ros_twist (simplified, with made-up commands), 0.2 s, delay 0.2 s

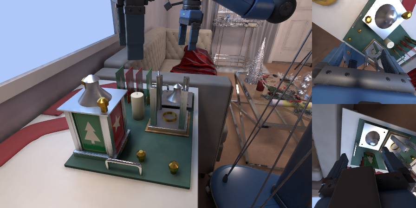R 411 -274 1019, 6 3 -100, -13 99 2, 94. L 628 72 1098, 4 -2 -100, 18 -98 3, 94. Base. Camera 620 438 1179, -10 -85 -51, -99 12 0

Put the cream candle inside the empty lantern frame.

right_twist: {linear: {x: 0.000, y: 0.000, z: 0.000}, angular: {x: 0.00, y: 0.00, z: 0.00}}
right_gripper: {position: 0.094}
left_twist: {linear: {x: 0.000, y: 0.000, z: 0.000}, angular: {x: 0.00, y: 0.00, z: 0.00}}
left_gripper: {position: 0.094}
cmd_vel: {linear: {x: 0.113, y: 0.052}, angular: {z: -0.04}}
